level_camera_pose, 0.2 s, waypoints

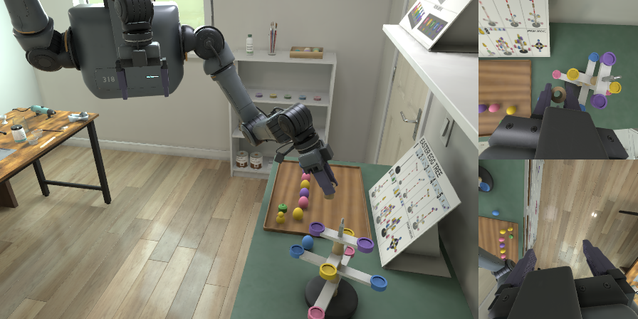R -248 294 907, 0 100 0, -99 0 -17, 94. L 239 535 820, 48 85 -21, -40 0 -92, 27. Base. Camera 816, -1 48 88, 100 1 0
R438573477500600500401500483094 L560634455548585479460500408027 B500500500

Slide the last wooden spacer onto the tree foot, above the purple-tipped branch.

L560629442545585472446500416013
